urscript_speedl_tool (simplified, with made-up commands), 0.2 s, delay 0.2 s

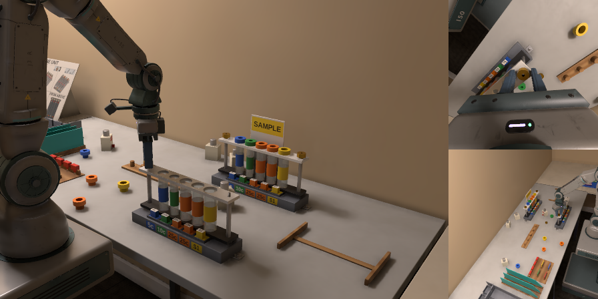R -193 417 1075, 0 100 0, -23 0 97, 33. Base. Camera 582, 1 33 94, 100 -2 0

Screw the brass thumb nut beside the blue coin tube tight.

speedl(in_tool([-0.001, -0.003, 0.001, 0.00, 0.00, -0.15]), a=5)
rq_move(178)
set_base([0.000, 0.000, 0.00])
